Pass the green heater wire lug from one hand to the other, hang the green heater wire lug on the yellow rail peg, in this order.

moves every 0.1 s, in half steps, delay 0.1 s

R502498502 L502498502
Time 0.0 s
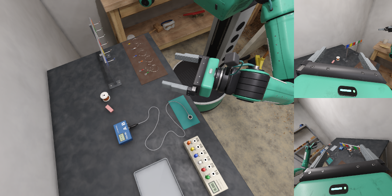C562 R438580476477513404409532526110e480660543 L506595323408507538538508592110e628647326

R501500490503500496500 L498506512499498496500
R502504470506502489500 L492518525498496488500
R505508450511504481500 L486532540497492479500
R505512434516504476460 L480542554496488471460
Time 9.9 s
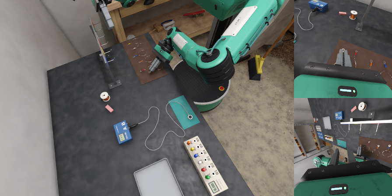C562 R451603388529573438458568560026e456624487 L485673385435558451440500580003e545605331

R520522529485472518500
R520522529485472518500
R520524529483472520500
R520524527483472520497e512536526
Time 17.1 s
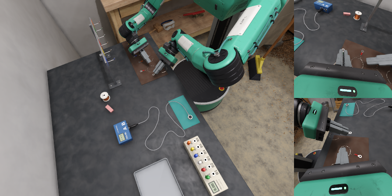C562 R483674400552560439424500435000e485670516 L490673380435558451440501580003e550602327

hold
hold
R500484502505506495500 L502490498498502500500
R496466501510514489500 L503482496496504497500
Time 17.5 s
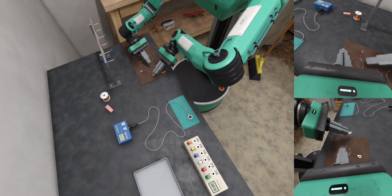C562 R483674400552560439424500435000e485669516 L490673380435558451440501580003e550602327

R492452501512522486500 L503474494492506497500
R490444501515526482500 L503468494491508495500
R488440500515526482500e486488484 L503462492489510494500e503460494
R488440500515526482500e486488482 L503462490489510494500e503456494
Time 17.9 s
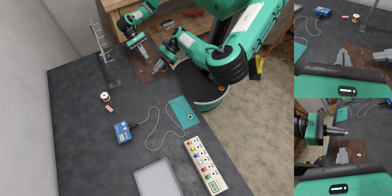C562 R481665400549560437416514448000e482667515 L491668379434557451444506583003e551597326

R490440501517528480500e484486482 L503462490489508494500
R490442501517526480526 L501460492489508494500
R488442500515526482500 L503460492488510496500
R488440500515526482500 L503462492488510496500
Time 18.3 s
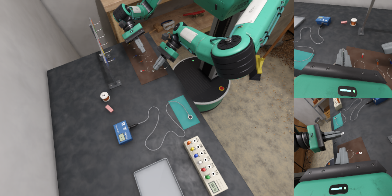C562 R477651399544561435410534471008e479664512 L491659377433556451451517586003e552588325

R490440501517528480500 L503462490489508494500
R490442501517528480500 L501460492489508494500
R490444499515526482500 L499460492489510494500e513454496
R488444498515526482500 L497460492489510494500e512454498
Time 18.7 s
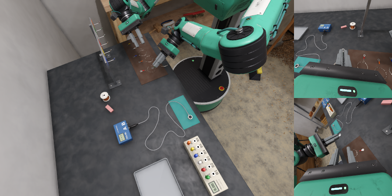C562 R475640399540563434412548492026e474659508 L491652375432554451457525587003e554581323

R486446496517526482500 L495460491489510494500e514458498
R485450492517526482500 L493460491489510494500e514460500
R484452488515528480500 L489458490487510494500
R482454485515528480500 L485456492487510494500
